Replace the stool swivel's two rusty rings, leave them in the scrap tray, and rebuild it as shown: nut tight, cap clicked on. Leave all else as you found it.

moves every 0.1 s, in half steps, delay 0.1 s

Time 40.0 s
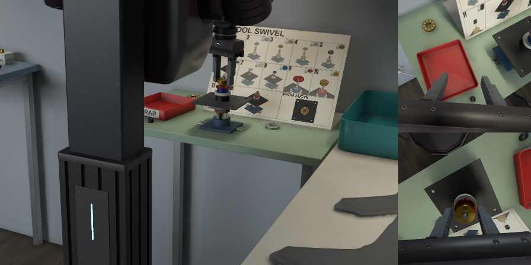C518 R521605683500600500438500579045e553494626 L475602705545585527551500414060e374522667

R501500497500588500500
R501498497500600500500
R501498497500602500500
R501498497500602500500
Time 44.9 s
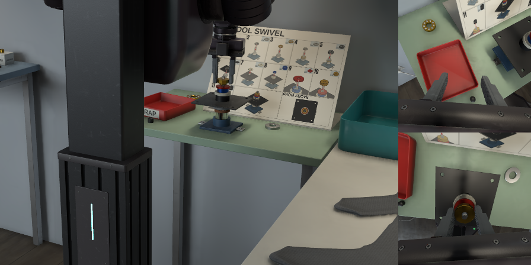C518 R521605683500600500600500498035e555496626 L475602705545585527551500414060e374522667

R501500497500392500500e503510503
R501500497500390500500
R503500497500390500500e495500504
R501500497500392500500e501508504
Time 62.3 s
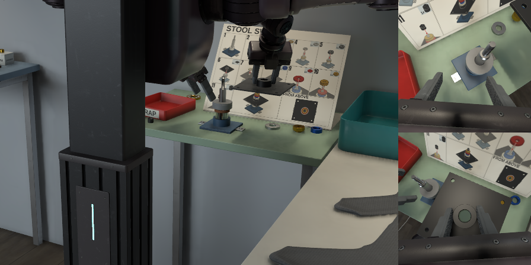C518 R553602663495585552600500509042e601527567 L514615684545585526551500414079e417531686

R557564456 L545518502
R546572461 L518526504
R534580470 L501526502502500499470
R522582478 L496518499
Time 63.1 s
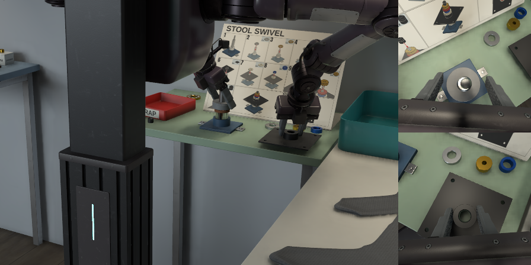C518 R568634652495585552600500509042e600535558 L523621684545585527551501414062e424535686

R496500499
hold
hold
hold
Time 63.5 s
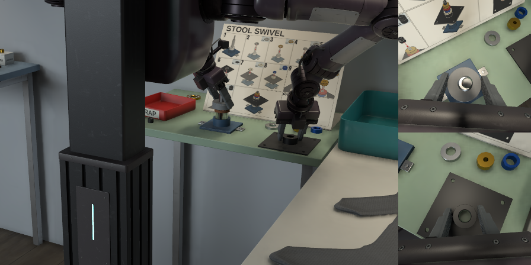C518 R568635652495585552600500509059e600535558 L523621684545585527551501414058e424535686

hold
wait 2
L499480496
R497496499 L499460496
R497482499 L499428496
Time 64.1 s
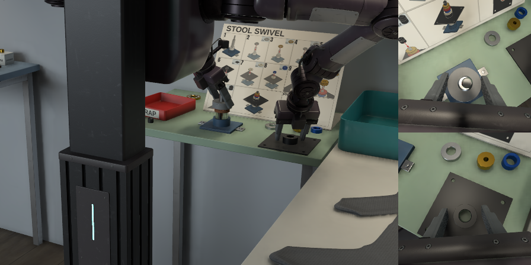C518 R568635652495586552600500509060e600535558 L523618684545585527551501414058e423533686

R494464500 L499404496
R467452509502500499500 L497394497
R434450518502498499500 L487402498e486448496
R413456531500496500500 L456438500e460462494
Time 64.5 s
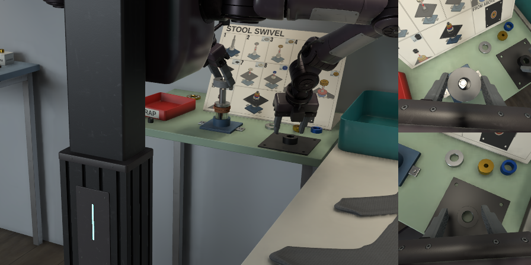C518 R563627653495585552600500509060e601534559 L523598684545585527551500414058e421522685

R405462538e499490597 L423480498
R401466546499496498500 L410522496
R403470549499496498500 L410552494
R406476554500496500500 L422574493
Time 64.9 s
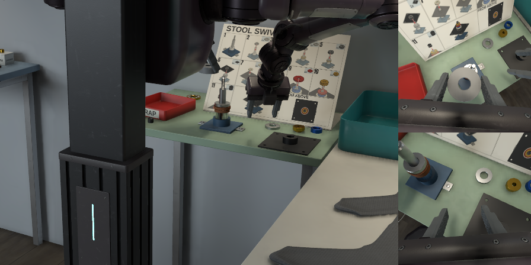C518 R542619662494585552599500512060e599532583 L507597683545585527551500414058e403524683

R415478562500496500500 L436586492
R427482571500496500500 L449594494
R439486575501496502500e450492590 L461598496e467544484
R459492560e464494563 L474596498e484540491
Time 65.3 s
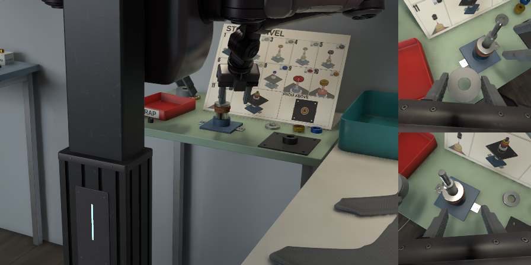C518 R525615677492585552599500515060e590531606 L494617682545585527551500414058e392535679

R480494541500498500500 L484588497e500540494
R496496518 L492566496
L499540496500500500519
R501498497 L501518497
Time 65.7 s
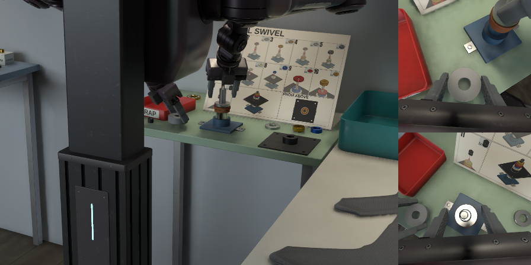C518 R521614686492586551599500516060e586531611 L491634682545585527551500414058e392541678

L501506497
hold
hold
hold
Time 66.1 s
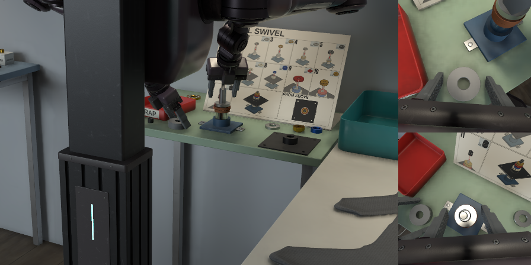C518 R521614686492585551599500516060e586531611 L491636682545585527551500414077e392542678

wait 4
R501500497 L499500498
hold
hold
hold
R501508497
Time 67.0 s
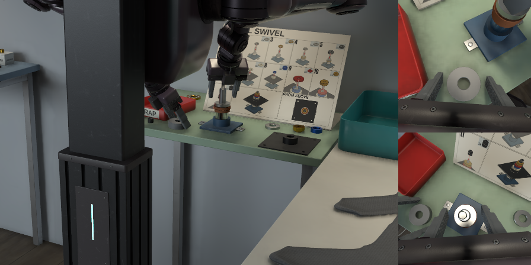C518 R521615685492585551599500516060e586531610 L491636682545585527551500414077e392542678

R501518497
R499522498
R499518498502500499476
R499510498
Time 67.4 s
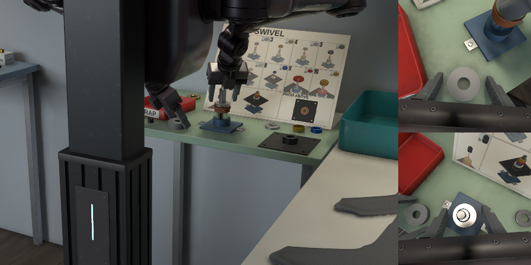C518 R521619685492585551599500516060e586533611 L491636682545585527551500414077e392542678

R501504496500500500500
R499502496
R499500498
hold
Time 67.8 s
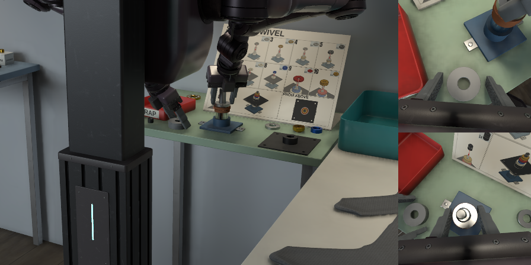C518 R521620685492585552599500516045e586534611 L491636682545585527551500414077e392542678

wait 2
R499498498
R499484498
R499466498
R501436497
R499410498 L499496498500500500493
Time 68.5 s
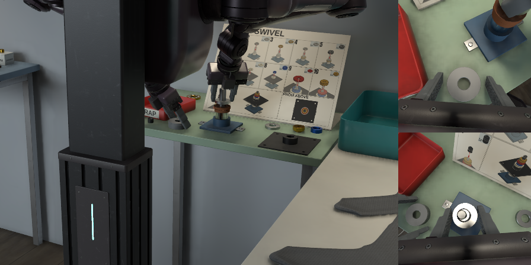C518 R521615685492585551599500516045e587530610 L491636682545585527551500414077e392542678

R501406496500498500500 L499484498
R507420489500496500500e509456482 L503468497
R530454469500488500500 L524450496
R551494445500480500500 L547436495
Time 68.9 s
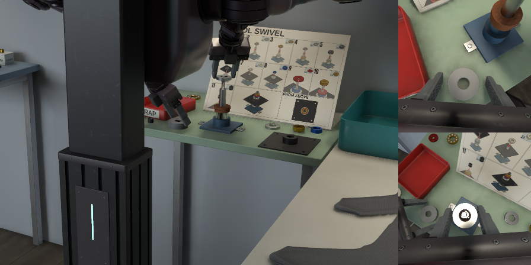C518 R522596684490585552598500519045e590522604 L491631682545585527551500414075e393539679

R563528435500476500500 L571438493
R559550436500474500500 L587448494
R551568443500472500500 L591462501
R539578453501472502500 L589476508e596490516
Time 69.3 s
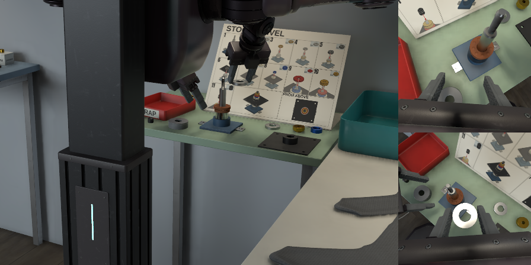C518 R535604670481585549593500537045e599528582 L508619681545585527551500414070e410536684

R530588463500474500500 L573496511
R520592470500474500500 L553510514
R511590482500476500500e497526505 L524520509
R504582488502478499500e496520518 L505522503501500497470
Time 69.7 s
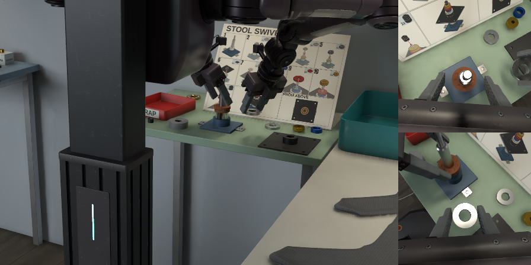C518 R542624663471585543584501555045e600535576 L523619684544586527551500414070e423537685

R500560494501486497500e494522521 L496516499
R497536497499496498519e497514516 L496506499500500500500
R497518499500500500500
hold
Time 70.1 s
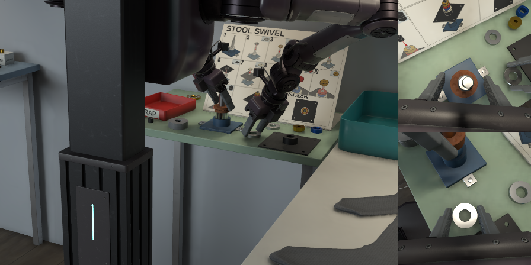C518 R542636662468585541579500561045e599538579 L523622684545585527551500414069e423538685

L497500499
hold
hold
hold
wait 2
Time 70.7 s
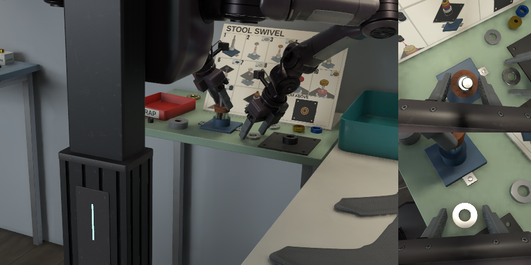C518 R542637662468585541579500561064e599538579 L523622684545585527551500414049e423538685

hold
R496498499
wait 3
R500486500 L499484498
R502474506500504500500 L499462498
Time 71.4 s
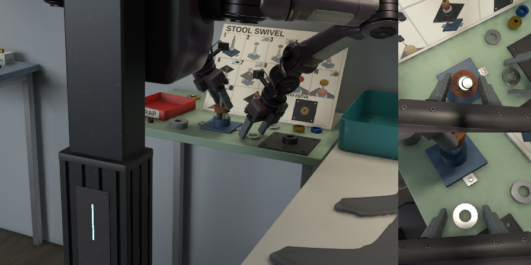C518 R542636662468585541579500561064e600538579 L523622684545585527551500414049e423538685

R517468526500514500500 L499430498
R532470546499524498500 L499406496
R542478562500530500500 L499398498
R546486569500532500500 L496408501
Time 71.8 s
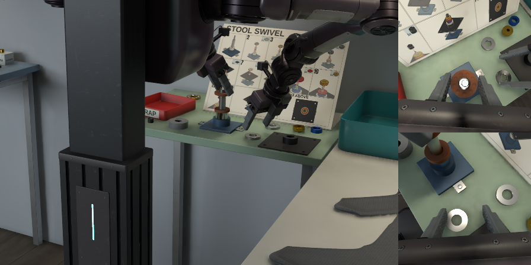C518 R547630670474585545586500550064e599536581 L523606684545585527551500414049e422529686

R548492568500530500500 L478438522500494500500e480464498
R542494562502528499500 L458474544500490500500
R530496545501522497500 L440506560500488500500
R516496528499514498500 L431528570499486498500
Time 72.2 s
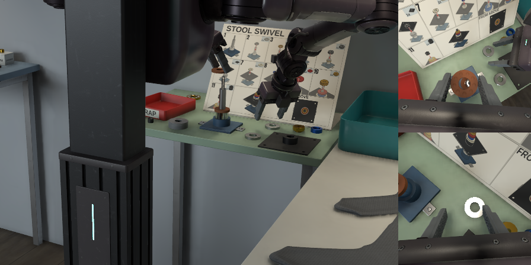C518 R557629684484585550595500530064e597537588 L518596691543585529555500416049e413525685

R506498513e495496516 L427540573499484498500
L429544570502484499500
L432546569502484499500
L434550566500484500500
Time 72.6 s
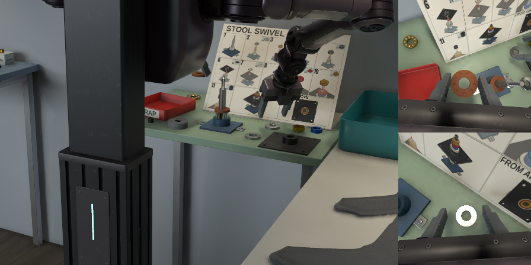C518 R559629687486585550596500526064e597537590 L502605707540585534565500424049e399530682

L432550569500484500500
L432550569500486500500
L436550566500486500500
R499498498 L440546560502486499500e485512492
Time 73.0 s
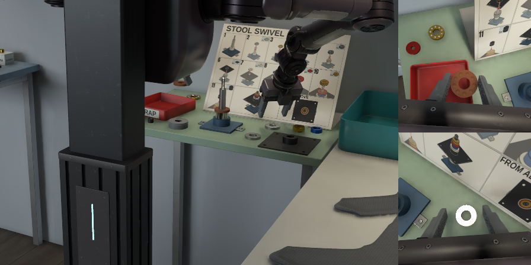C518 R559629687486585550596500526064e597537590 L488617723536585538573499432049e392535679

L456534544502488499500
L472520528
L487510511501498502500
hold
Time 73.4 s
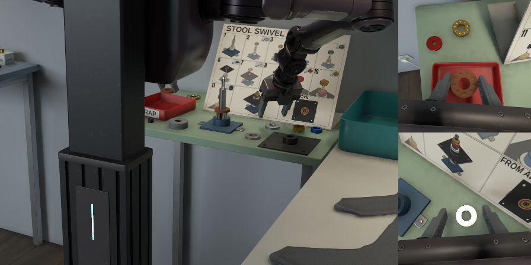C518 R559629687486585550596500526064e597537589 L479624732533585540577500437049e390536678

L499496498
hold
hold
hold
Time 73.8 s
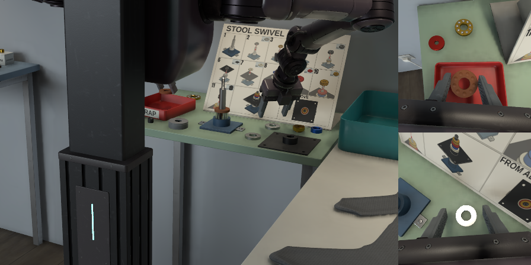C518 R559629687486585550596500526064e597537589 L479624732533585541578500437049e390536678

hold
R501500497
hold
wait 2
R499514498 L505502484
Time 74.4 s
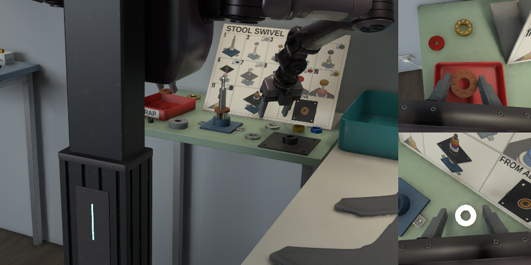C518 R559629687486585550596500526064e597537589 L479624732533585541578500437049e390536678

R499530498 L509510472499502498500
R499534498 L509532476
R501528497502500499472 L504552486
R499518498 L500548494
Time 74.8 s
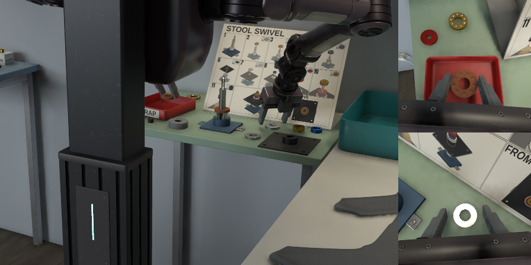C518 R559636687486585551596500526064e596540591 L481631728534585540577500436049e391539678

L499532496500500500516
L499514496
R499498498 L499504496
hold
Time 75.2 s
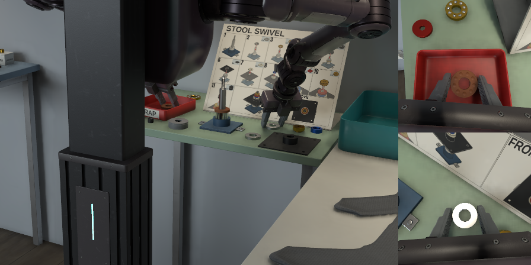C518 R559637687486585551596500526045e596541591 L481636727534585540577500436049e392541678

hold
hold
L499496498
R499496498 L497486497
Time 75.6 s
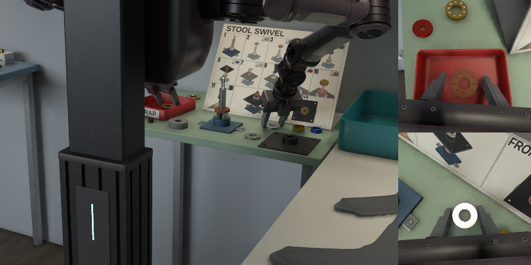C518 R559637687486585551596500526045e596541591 L481635727534585540577500436065e392541678

R499490498 L497472491500502500500
R499474498500502500500 L498458469500506500500
R502460493 L501452445500510500500
R508438472500504500500 L516450427502512499500e488478496
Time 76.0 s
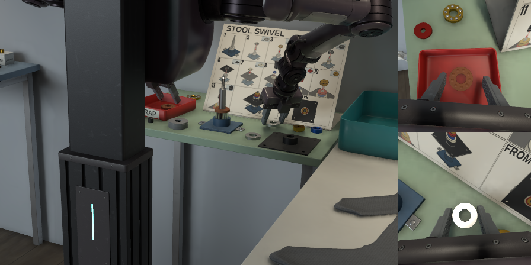C518 R559632686487585551597500526045e597539589 L480627721535585539574499433065e388538677

R517422450500506500500 L531454416500512500500
R523416435500506500500 L543462414501514502500
R525418429498508501500 L552468415501514502500
R525422429498508501500 L559474419500514500500
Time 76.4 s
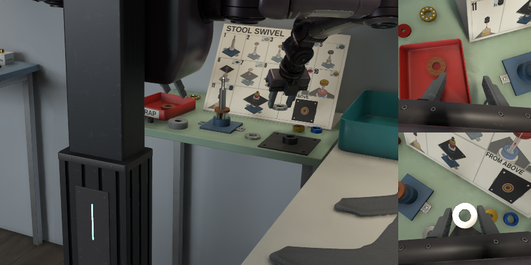C518 R564614673490585551598500520045e601532572 L489619703539585535567500426065e390535678

R522430434500506500500 L563480424500514500500
R516446448500504500500 L569488428498514501500
R509466465498504501500 L575494435500512500500e582504525
R505482484 L585506451500512500500e592508522
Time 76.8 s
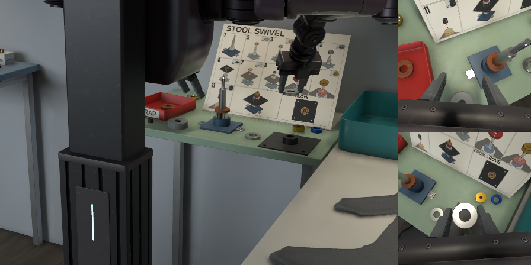C518 R568603662492585552599500516045e601529558 L505616687542585531559500419065e405536683

L589514468500514500500e588510517
L577522489500512500500
L556524504499510498500
L527526506
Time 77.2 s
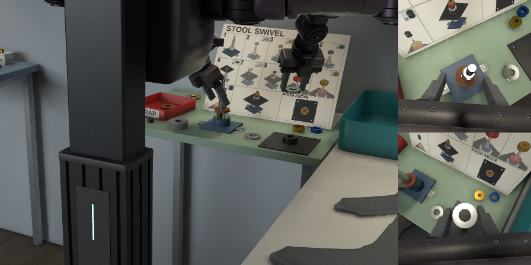C518 R568602662491585551599500516045e601529557 L522621684545585527552500414065e421539685

L505524503499502498471
L498514501
L497504499
hold
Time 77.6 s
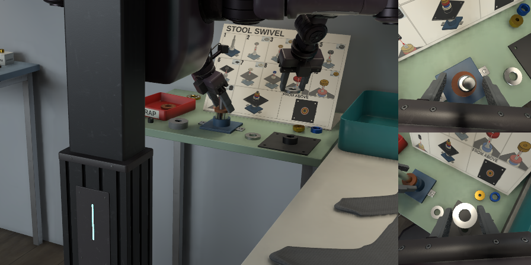C518 R568602662492585551599500516045e601529557 L523624684545585526551500414058e422541685

L497500499
L497500499500500500500
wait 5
R496496499
hold
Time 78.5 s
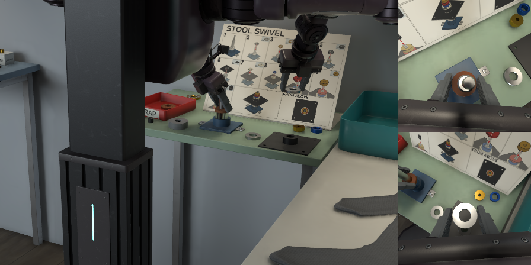C518 R568602662492585551599500516045e601529557 L523624684545585527551500414045e422541685

hold
hold
L497484499
L499464498
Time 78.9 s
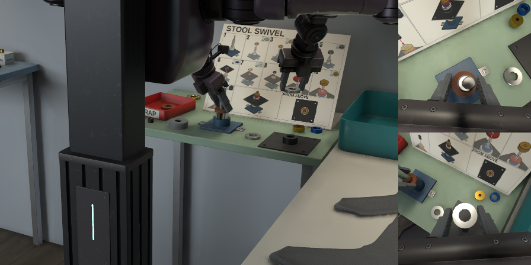C518 R568602662492585551599500516045e601529558 L523623684545585526551500414045e422541685

L499432498
R496498499 L499408498
R483494506502500499500 L497398499
R466488513 L496402499e499448504
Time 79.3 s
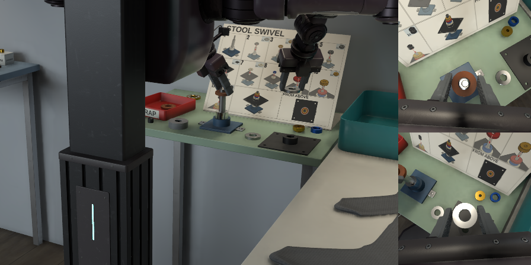C518 R567602662492585552599500516045e601529559 L523606684545585526551500414045e421532686

R439482527e502486563 L482424508500496500500
R418476540e499478591 L463456521500492500500
R407474544 L438494535500488500500
R403476545 L418522546500486500500
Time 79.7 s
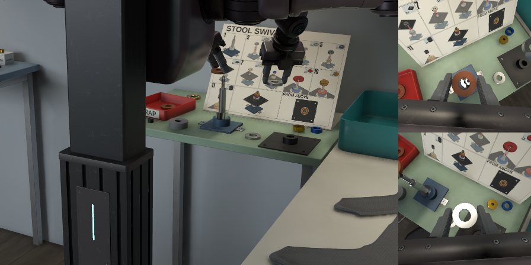C518 R551598670492585552599500516045e600525575 L516596689543585529556500417045e414527685

R401476546 L415538548500486500500
R403478545 L416546545500484500500
R406484542e456484603 L417550542500484500500
R414490539e450482595 L418550544502486499500
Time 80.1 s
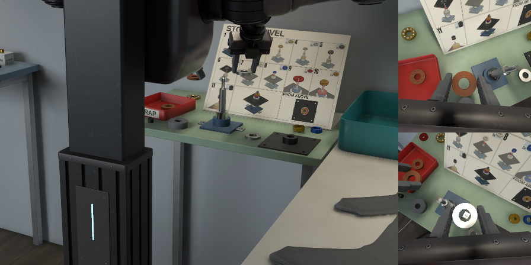C518 R530593681492585552599500516045e593522599 L497606699540585534565500424045e397532681

R437502527 L420552544502486499500
R463512515 L420552544500484500500
R485508505 L423552541500484500500
R497502499 L432548537500486500500e463508477
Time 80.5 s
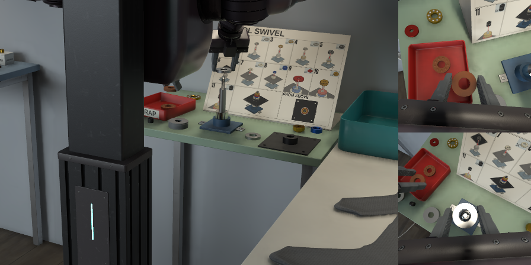C518 R520595686492585552599499516045e587521609 L480618710536585538573500432045e383536674

L450536527500490500500
L468520517502494499500
L485510505
L496502499500498500500
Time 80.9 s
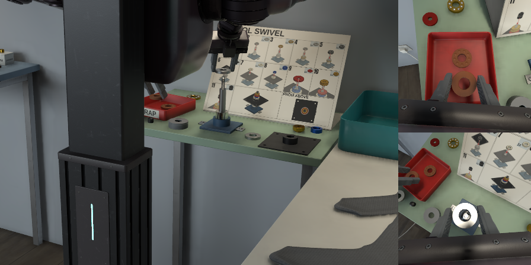C518 R520595686492585552599500516045e587521609 L471624714534585540577500436045e378537671

hold
hold
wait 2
R503498497 L499498498
hold
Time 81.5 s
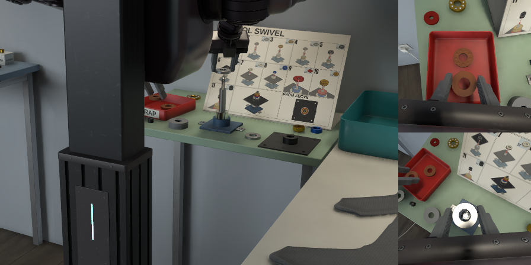C518 R521595686492585552599500516045e587521609 L471624714534585540577500436045e379537671

R503498495
hold
hold
hold
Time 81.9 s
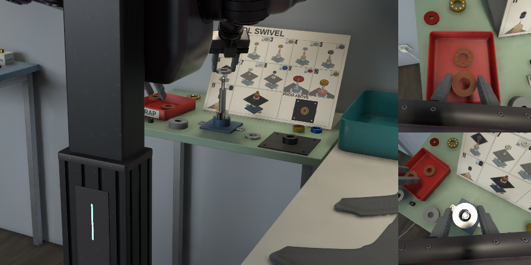C518 R521595685492585552599500516045e587521609 L471624714534585540577500436045e379537671

R499514498 L501508497
R499532498 L501520497
R501550497 L501536497
R501558497 L501544497
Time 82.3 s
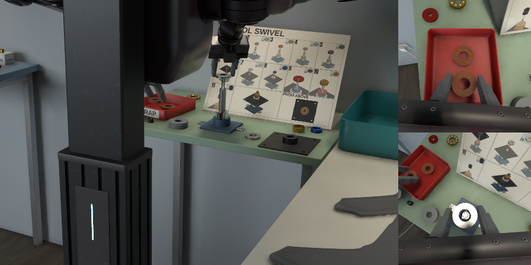C518 R521602685492585552599500516045e587525609 L472629714534585540577500436045e380539672

R501556497 L501536497
R499552498 L501522497501500502516
R499560496 L499512498
R501566497
